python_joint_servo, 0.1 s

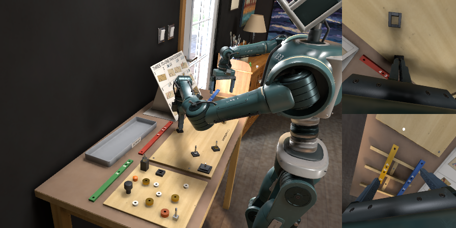R joints 78 80 -89 110 -96 80 -100, 389 -400 104, 1 0 -100, 76 65 1, 110. L joints 61 2 -71 69 57 -94 93, 485 -34 37, 0 0 -100, -53 85 0, 5. Torso joints 492. Base. Camera 101 1059 642, 33 -84 -43, -92 -39 4
right.servo_j([1.362, 1.395, -1.557, 1.915, -1.675, 1.397, -1.743])
right.gripper.move(0.110)
left.servo_j([1.062, 0.037, -1.244, 1.210, 0.987, -1.640, 1.619])
left.gripper.move(0.005)
torso.move(0.492)
base.move(0.000, 0.000, 0.000)

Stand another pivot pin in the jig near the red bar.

right.servo_j([1.363, 1.392, -1.557, 1.915, -1.676, 1.400, -1.740])
left.servo_j([1.061, 0.046, -1.246, 1.201, 0.986, -1.643, 1.609])
left.gripper.move(0.000)
